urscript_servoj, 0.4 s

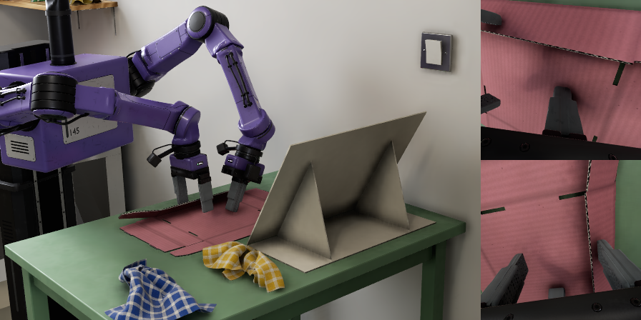R joints 108 18 67 102 -58 -79 29, 453 4 42, 9 4 -100, -95 30 -7, 94. L joints 128 9 20 92 18 -49 -4, 506 86 15, -11 -41 -91, 30 85 -42, 0. Torso joints 663. Base. Camera 1570 -1428 685, -54 79 -28, 83 56 -3
servoj([1.8857, 0.3078, 1.1639, 1.7741, -1.0163, -1.3749, 0.5089]) # right
rq_move(0) # right
servoj([2.2264, 0.1602, 0.3488, 1.6138, 0.3167, -0.8586, -0.0665]) # left
rq_move(255) # left
set_torso([0.663])
set_base([0.000, 0.000, 0.0000])

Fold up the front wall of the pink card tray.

servoj([1.8766, 0.2999, 1.1505, 1.7612, -1.0614, -1.3610, 0.5112]) # right
servoj([2.1956, 0.1511, 0.3451, 1.5964, 0.3163, -0.8691, -0.0633]) # left
set_torso([0.662])
set_base([0.000, 0.000, 0.0003])
